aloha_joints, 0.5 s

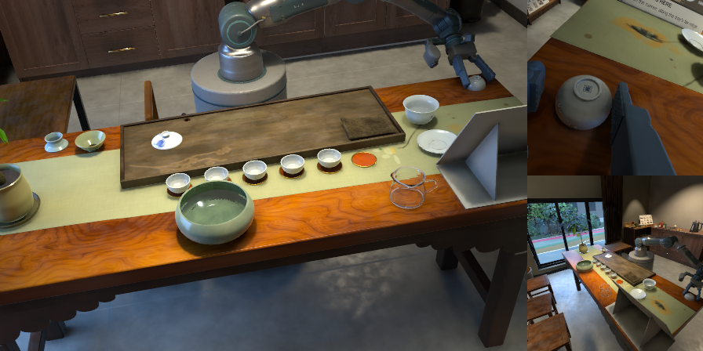R joints -67 70 53 -65 72 -64, 515 600 -6, 81 -31 -50, -33 -94 5, 78. Torso joints 47. Base. Camera 1690 -800 977, -70 36 -61, 50 86 -6
[-1.173, 1.226, 0.925, -1.134, 1.265, -1.116, 0.87, 0.047, 0.000, 0.000, 0.000]

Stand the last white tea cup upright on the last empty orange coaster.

[-1.172, 1.224, 0.924, -1.134, 1.265, -1.120, 0.57, 0.047, 0.000, 0.000, 0.000]
